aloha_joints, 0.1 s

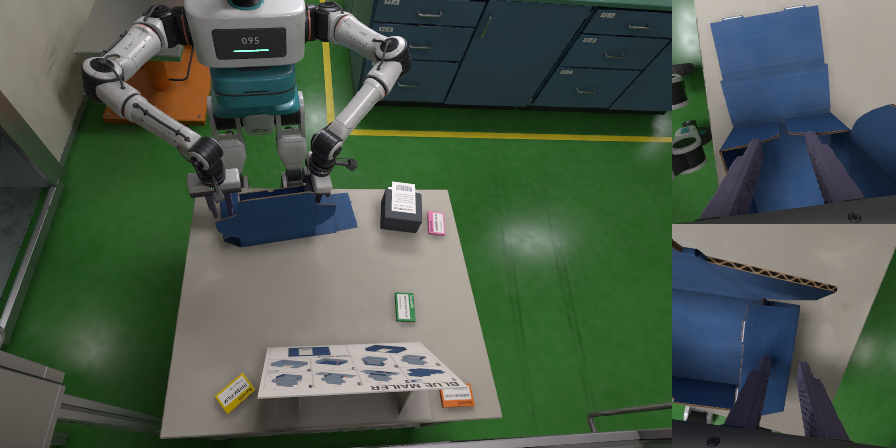R joints 102 25 -109 79 103 -79 49, 532 -137 896, 0 0 -100, 3 -100 0, 32. L joints 107 27 -120 85 -67 63 -40, 523 120 878, 2 -14 -99, 100 3 2, 52. Torso joints 331. Base. Camera 1166 -17 1885, -48 17 -86, 19 98 9
[1.868, 0.465, -2.101, 1.476, -1.163, 1.097, -0.695, 0.41, 1.781, 0.430, -1.908, 1.382, 1.806, -1.372, 0.862, 0.25, 0.331, 0.000, 0.000, 0.000]

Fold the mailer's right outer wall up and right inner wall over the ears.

[1.835, 0.456, -2.107, 1.448, -1.158, 1.093, -0.716, 0.42, 1.765, 0.380, -1.891, 1.345, 1.812, -1.377, 0.869, 0.56, 0.330, 0.000, 0.000, 0.000]
